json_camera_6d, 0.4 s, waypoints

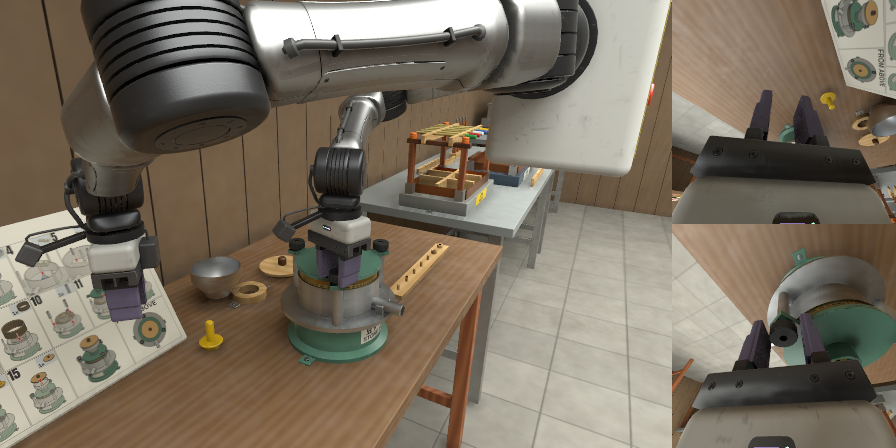R 3 82 741, -2 94 33, -70 -25 67, 39. L -290 112 620, -1 94 34, -24 -33 91, 30. Base. Camera 505, 1 -94 -34
{"right": {"position": [0.003, 0.082, 0.741], "rotation": [-0.716, 0.216, -0.664, -0.698, -0.254, 0.670], "gripper": 0.039}, "left": {"position": [-0.290, 0.112, 0.620], "rotation": [-0.970, 0.077, -0.230, -0.243, -0.331, 0.912], "gripper": 0.030}, "base": [0.000, 0.000, 0.000]}

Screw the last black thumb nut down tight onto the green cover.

{"right": {"position": [0.003, 0.081, 0.741], "rotation": [-0.691, 0.224, -0.688, -0.723, -0.246, 0.646], "gripper": 0.000}, "left": {"position": [-0.289, 0.112, 0.620], "rotation": [-0.970, 0.077, -0.230, -0.243, -0.331, 0.912], "gripper": 0.030}, "base": [0.000, 0.000, 0.000]}
